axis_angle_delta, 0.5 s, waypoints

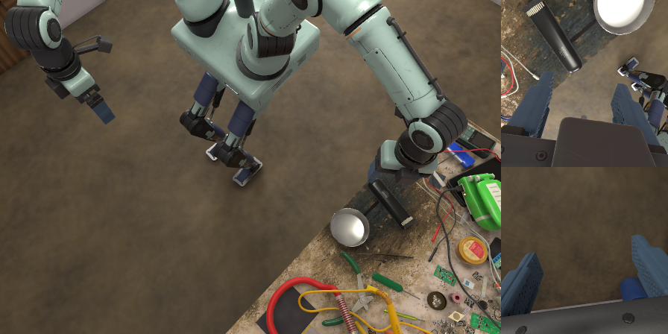R 362 33 231, 0 0 -100, 0 100 0, 94. L 20 609 176, 0 -1 -100, 60 -80 1, 64. Camera 405 608 899, -25 -29 -92, -71 71 -4

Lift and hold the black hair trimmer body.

left position: -2.4 6.7 -10.6; rotation: 0.01 0.00 1.00 39.6
